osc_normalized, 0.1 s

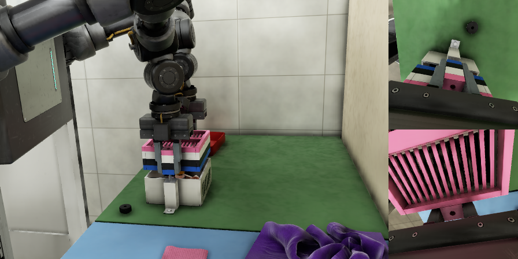R 407 -16 102, 0 0 -100, 98 -18 0, 28. L 438 161 101, 0 0 -100, 98 -17 0, 28. Base. Camera 501 -851 419, -4 96 -27, 100 3 -5

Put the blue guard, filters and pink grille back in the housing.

[0.000, 0.000, 0.000, 0.000, 0.003, 0.009, 1.00, 0.003, -0.001, -0.004, 0.000, 0.000, 0.000, 1.00, 0.000, 0.000, 0.000]
